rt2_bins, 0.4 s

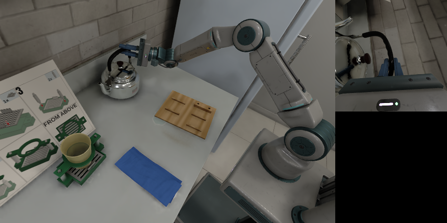R 824 148 215, 70 71 7, 1 -11 99, 14. Camera 228 601 646, 37 -58 -73, -73 -67 16

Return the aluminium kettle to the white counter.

0 128 128 116 128 128 128 253
